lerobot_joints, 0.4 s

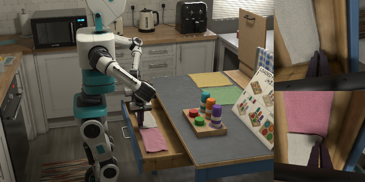R joints 62 45 -111 123 -131 60 -2, 274 -127 738, 0 17 -98, -100 -2 -1, 5. L joints 71 21 -119 116 56 -68 17, 270 70 737, 0 0 -100, -100 -2 0, 5. Torso joints 398. Base. Camera 3 -1851 1776, 13 90 -42, 99 -16 -3
{"right_j1.pos": 62.4, "right_j2.pos": 45.2, "right_j3.pos": -110.8, "right_j4.pos": 122.6, "right_j5.pos": -130.5, "right_j6.pos": 59.6, "right_j7.pos": -2.4, "right_grip.pos": 4, "left_j1.pos": 71.1, "left_j2.pos": 21.4, "left_j3.pos": -118.7, "left_j4.pos": 115.6, "left_j5.pos": 56.2, "left_j6.pos": -68.3, "left_j7.pos": 16.6, "left_grip.pos": 4, "t1.pos": 398.3, "forward.pos": 0.0, "left.pos": 0.0, "turn_left.pos": 0.0}

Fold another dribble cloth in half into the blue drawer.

{"right_j1.pos": 62.2, "right_j2.pos": 45.3, "right_j3.pos": -110.9, "right_j4.pos": 123.1, "right_j5.pos": -131.1, "right_j6.pos": 59.7, "right_j7.pos": -2.0, "right_grip.pos": 19, "left_j1.pos": 71.0, "left_j2.pos": 21.4, "left_j3.pos": -118.8, "left_j4.pos": 116.2, "left_j5.pos": 55.9, "left_j6.pos": -68.6, "left_j7.pos": 17.2, "left_grip.pos": 19, "t1.pos": 398.3, "forward.pos": 0.0, "left.pos": 0.0, "turn_left.pos": 0.0}
